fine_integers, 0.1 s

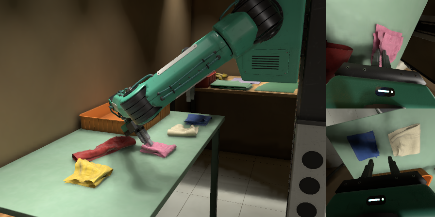R 412 -260 141, 0 0 -100, 0 100 0, 44. L 478 96 24, -60 0 -80, -80 0 60, 7. Base. Camera -22 1191 489, 36 -90 -26, -93 -37 -1
41231,-26008,14091,50,31392,0,4391,47773,9598,2389,18562,-18553,-6186,714,0,0,0

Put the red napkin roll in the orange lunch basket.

41230,-26002,14092,51,31390,-8,4391,47393,9615,2626,18559,-18549,-6202,958,3,-3,2
